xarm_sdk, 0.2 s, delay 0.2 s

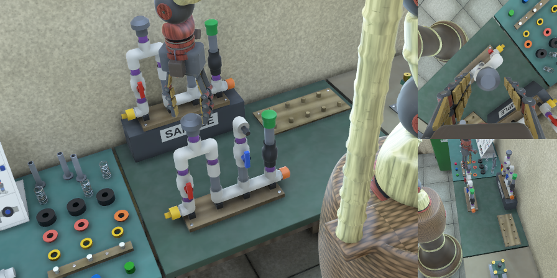R 428 343 374, 0 0 -100, 61 79 0, 69. Base. Camera -493 565 1087, 73 -21 -65, -34 -94 -9
arm.set_servo_cartesian([428.2, 342.8, 373.7, -179.8, 0.1, 142.6])
arm.set_gripper_position(447)
base.move(0.0, 0.0, 0.0)

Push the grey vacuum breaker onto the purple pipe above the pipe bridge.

arm.set_servo_cartesian([376.1, 373.4, 404.1, -179.6, 0.1, 142.6])
base.move(0.0, 0.1, 0.0)
